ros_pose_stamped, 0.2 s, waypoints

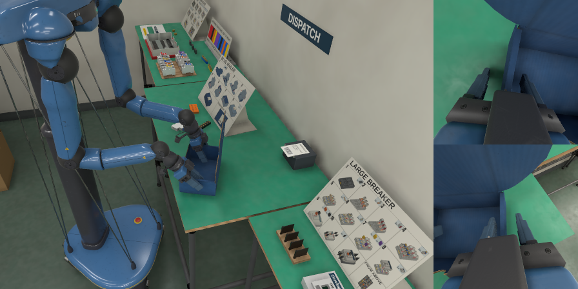R 498 -124 74, 69 4 -72, 11 -99 5, 44. L 494 113 28, 40 -1 -91, -2 -100 0, 68. Base. Camera 639 -1104 1076, -6 78 -63, 99 11 4
right_pose: {position: {x: 0.4976, y: -0.1239, z: 0.0745}, orientation: {x: 0.927, y: 0.058, z: 0.371, w: 0.004}}
right_gripper: {position: 0.0438}
left_pose: {position: {x: 0.4942, y: 0.1132, z: 0.0278}, orientation: {x: 0.978, y: -0.008, z: 0.206, w: 0.001}}
left_gripper: {position: 0.0680}
base: {forward: 0.0000, left: 0.0000, turn_left: 0.000}

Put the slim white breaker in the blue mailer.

right_pose: {position: {x: 0.4870, y: -0.1310, z: 0.1065}, orientation: {x: 0.933, y: 0.053, z: 0.357, w: 0.002}}
left_pose: {position: {x: 0.4908, y: 0.1138, z: 0.0705}, orientation: {x: 0.978, y: -0.008, z: 0.207, w: 0.001}}
base: {forward: 0.0001, left: 0.0000, turn_left: 0.000}
